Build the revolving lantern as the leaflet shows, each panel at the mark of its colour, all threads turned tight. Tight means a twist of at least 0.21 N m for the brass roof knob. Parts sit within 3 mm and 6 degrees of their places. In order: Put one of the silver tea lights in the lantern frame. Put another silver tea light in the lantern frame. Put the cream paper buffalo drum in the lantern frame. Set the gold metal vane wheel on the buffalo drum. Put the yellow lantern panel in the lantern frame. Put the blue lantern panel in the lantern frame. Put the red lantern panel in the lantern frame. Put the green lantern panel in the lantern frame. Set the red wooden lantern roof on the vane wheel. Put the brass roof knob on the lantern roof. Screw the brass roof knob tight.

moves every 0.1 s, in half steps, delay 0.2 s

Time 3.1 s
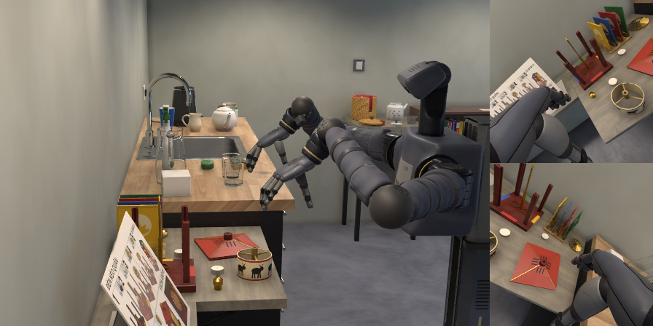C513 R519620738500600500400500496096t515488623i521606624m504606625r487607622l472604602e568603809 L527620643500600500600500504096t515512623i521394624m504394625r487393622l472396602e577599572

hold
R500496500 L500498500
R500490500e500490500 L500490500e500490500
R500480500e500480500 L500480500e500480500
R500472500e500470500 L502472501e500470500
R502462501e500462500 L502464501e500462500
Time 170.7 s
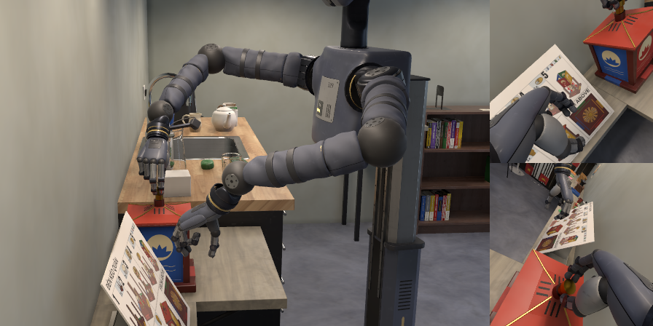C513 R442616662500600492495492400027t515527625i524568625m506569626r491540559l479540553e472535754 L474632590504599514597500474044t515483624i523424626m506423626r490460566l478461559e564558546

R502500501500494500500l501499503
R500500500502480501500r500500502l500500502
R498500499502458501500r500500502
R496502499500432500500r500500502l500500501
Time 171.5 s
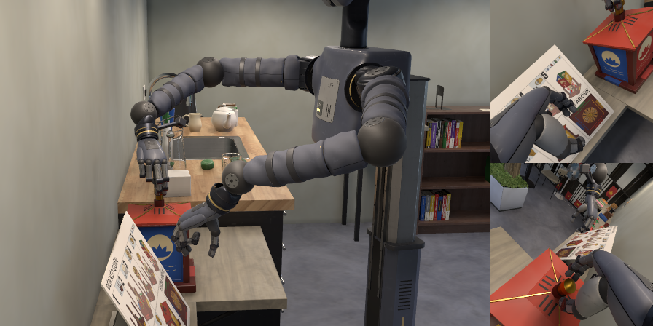C513 R441616663503600494542493409033t515523625i524571625m507571626r490540565l479539559e470546747 L474632591503599513597500474044t515483624i523424626m506423626r490460566l478461559e564558546

R503498499500452500500t500502499i499499500m500499499
R501498503502478501500t501508498i499497499m500496498r500500498l500500498
R501498503502494501500t501515495i499492498m499493497r500500497
Rt502517495m499493497l501500497
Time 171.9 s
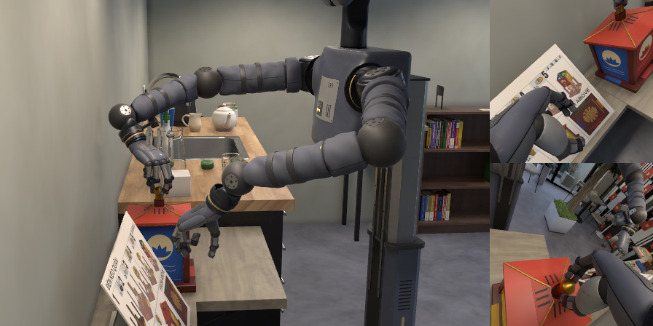C513 R441616662506600495582493444025t515527625i523568625m506567625r490541566l479539560e470551728 L474632590504599514597500474044t515483624i523424626m506423626r490460566l478461559e564558546

R502498501500504500500i499492498m500492497r500500497
R502498501500520500500t502516495r500500497l501501497
R502498501500542500500
R501498503500570500500t502518495i499492498r500500497l500500498
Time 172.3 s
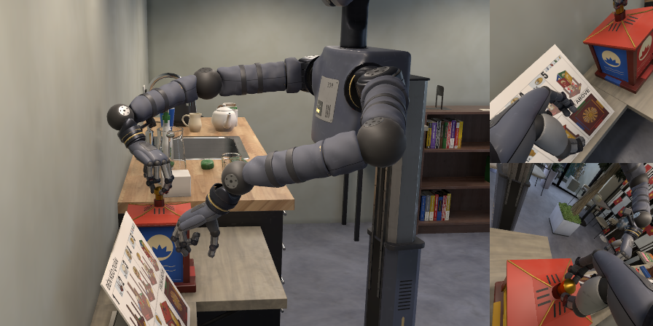C513 R441616662506600496583493445021t515529624i523566625m506565624r490540563l479539557e470551727 L473632590504599514597500474044t515483624i523424626m506423626r490460566l478461559e564558546

R503500503500590500500m499492498l500500498e507466609
R503500503500598500500m499492497r500501497l500500498 Le502504501
R504498501498592499500t502512497i499494499m500494498r500500499
R504498501498572499500t501502499i500498499m501498499r500500501l500500501
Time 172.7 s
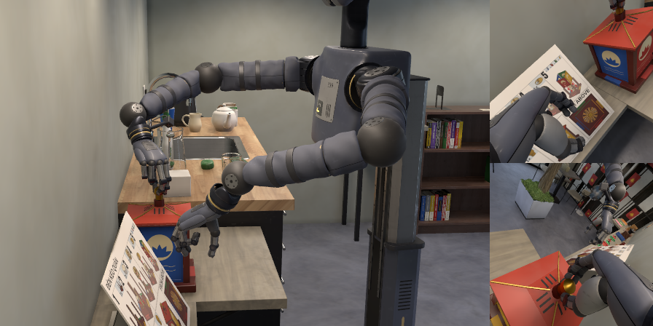C513 R441616662503600495549494413021t514529624i523565625m506565625r490540560l479540554e470547744 L474632590504599514597500474044t515483624i523424626m506423626r490460566l478461559e564558546

R502498501498542499500t500499500i500501500m501501500
R502500501499502502500t501498500i500503500m500502500
R500500500501464503500t501497500i500504500m500503500
R497500501502432501500t501495500i500505500m500505500r500500501l501500501
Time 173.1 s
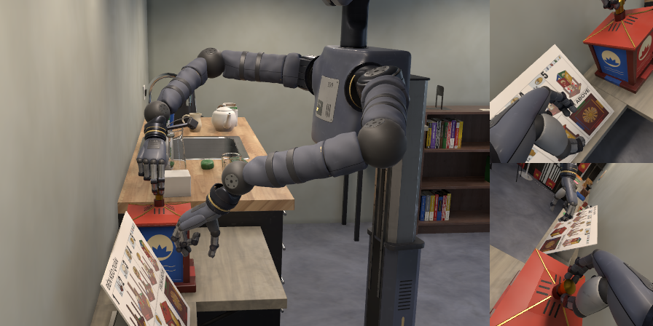C513 R442616662501600493499493400023t514528624i524566625m507566625r490540560l478540554e472538754 L474632590504599514597500474044t515483624i523424626m506423626r490460566l478461559e564559546

R496502501500410500500t501505500i500496500m500501500r500500506l501499505
R497502497500402500500t500505500i500496500
R499500496500408500500t500505500i500496500m499500500
R501498496500428500500i500499500m499500500
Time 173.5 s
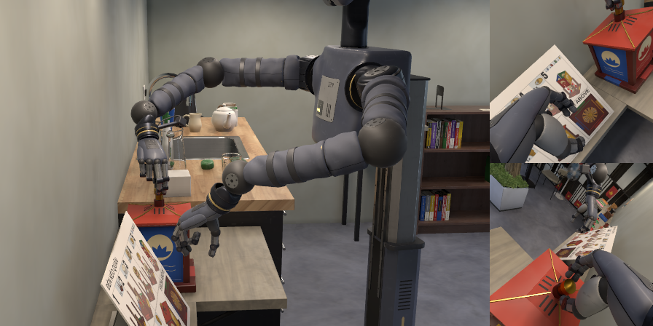C513 R441616663502600494542493409030t515525624i523570625m507570625r490540562l479540556e470547747 L474632591503599513597500474044t515483624i523424626m506423626r490460566l478461559e564559546

R501498498502452501500t501509498i500496499m500496499r500500499l500500499
R500500500502478501500t501517495i499493498m500492498r500500497l500500497
Rt501520493i499492497m500492497l501500497
Rt501520494i499490498m500493498r500500497
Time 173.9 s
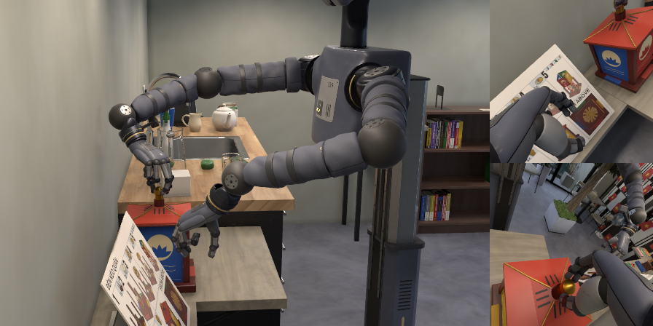C513 R441616662506600495582492444025t516528625i524566625m506569625r490541566l479539559e470552728 L474632590504599514597500474044t515483624i523424626m506423626r490460566l478461559e564559546

R503498499502504501500t501519494r500500497l501501498
R503498499502520501500t501517495l500500498
R502500501500542500500i498492498r500500497l500500498
R501500503500570500500t501519493i498492497l500500498e500480594
